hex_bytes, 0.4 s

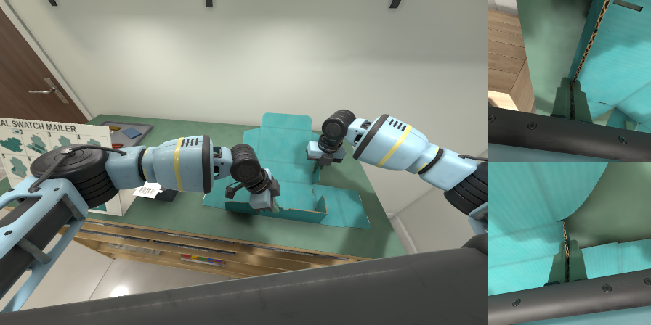R 276 470 417, 1 100 4, 99 0 -15, 2. L 95 458 252, 46 88 -7, 15 0 99, 3. Base. Head -7 46. Camera 1411, 0 72 70, 100 0 0

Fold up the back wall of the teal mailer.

71E8027977FCB787F6FD4800800800800800800FFF800800800800800
